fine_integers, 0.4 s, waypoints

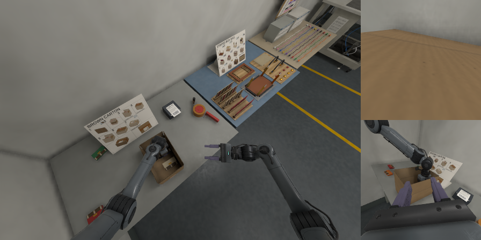R 389 -144 309, 8 98 -16, 94 -2 34, 50. L 455 127 61, 0 1 -100, -85 -53 -1, 57. Base. Head 0 63. Camera 223 0 1019, 45 0 -89, 0 -100 0
38933,-14353,30916,-11955,-15745,-14102,5028,45470,12693,6141,-27419,15157,15,5748,0,0,0,-10,11007

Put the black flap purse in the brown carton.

38928,-14358,30921,-11947,-15745,-14098,5028,45533,12785,4188,-27436,15169,28,7048,8,-17,5,-8,11007
